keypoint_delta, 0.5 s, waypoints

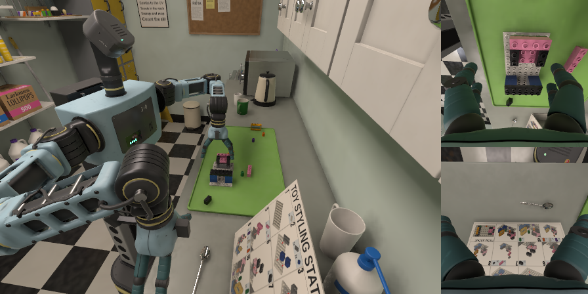R -105 414 223, 0 100 0, 12 0 99, 112, tips 19 -95 113, 19 94 113, -19 94 113, -19 -94 113. L -13 541 759, -2 99 -15, 100 0 -9, 112, tips 19 64 131, 19 -65 131, -19 -65 131, -19 65 131. Base. Camera 636, 0 55 83, 100 0 0

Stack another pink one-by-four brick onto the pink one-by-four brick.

R500500500i500500500m500500500r500500500 L506500500474500502526500497t500485500i500515500m500517500r500483500 B500500500
